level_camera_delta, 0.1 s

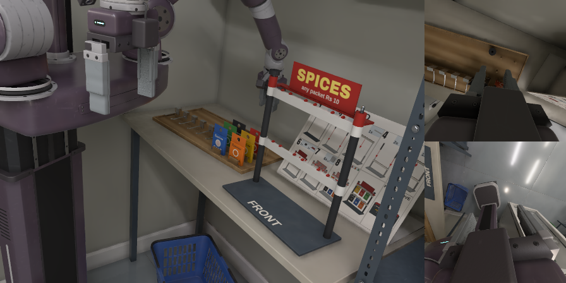R -112 182 542, 1 100 0, -47 1 -88, 94. L 247 423 1310, 7 96 28, 72 15 -68, 41. Base. Camera 601, 4 41 91, 99 -10 0

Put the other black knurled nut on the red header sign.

R500500500 L501511513499482495500
